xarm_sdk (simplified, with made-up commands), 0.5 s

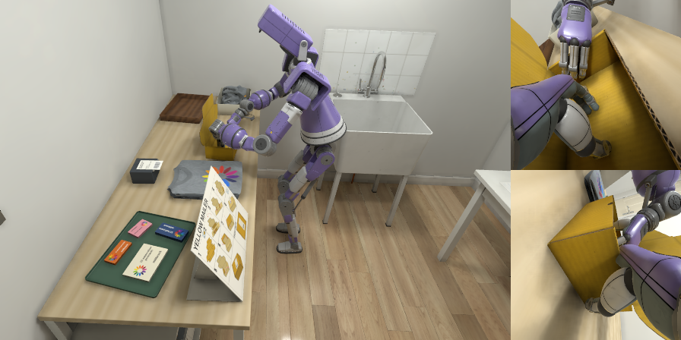R 461 -96 829, 65 6 -76, 11 98 16, 16, tips 15 32 125, 21 62 125, 4 63 125, -13 64 122. L 457 51 817, 0 0 -100, -7 100 0, 55, tips 15 -13 124, 21 -82 125, 4 -84 125, -13 -85 122. Base. Camera 229 1553 1796, 2 -80 -60, -100 -4 3
right.set_servo_cartesian([461.1, -95.5, 828.9, 167.9, 39.0, 166.1])
right.set_gripper_position(139)
right.move_thumb(14.8, 31.8, 124.7)
right.move_index(21.0, 62.3, 125.2)
right.move_middle(3.8, 62.5, 125.5)
right.move_ring(-12.6, 63.6, 121.6)
left.set_servo_cartesian([456.5, 50.8, 817.0, -179.9, 0.3, -175.9])
left.set_gripper_position(488)
left.move_thumb(15.4, -12.6, 123.9)
left.move_index(20.7, -81.6, 125.0)
left.move_middle(3.9, -83.6, 124.7)
left.move_ring(-12.6, -84.6, 121.7)
base.move(0.0, 0.0, 0.0)

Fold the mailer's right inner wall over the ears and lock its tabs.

right.set_servo_cartesian([458.5, -96.6, 826.7, 169.3, 41.7, 166.6])
right.set_gripper_position(263)
right.move_thumb(14.7, 24.8, 124.7)
right.move_index(21.1, 68.5, 125.2)
right.move_middle(3.8, 68.9, 125.5)
right.move_ring(-12.7, 69.6, 121.6)
left.set_servo_cartesian([455.0, 56.5, 887.8, -180.1, 0.2, -175.7])
left.set_gripper_position(526)
left.move_thumb(15.3, -9.5, 124.0)
left.move_index(20.7, -83.5, 125.1)
left.move_middle(3.9, -83.9, 124.7)
left.move_ring(-12.6, -84.8, 121.7)
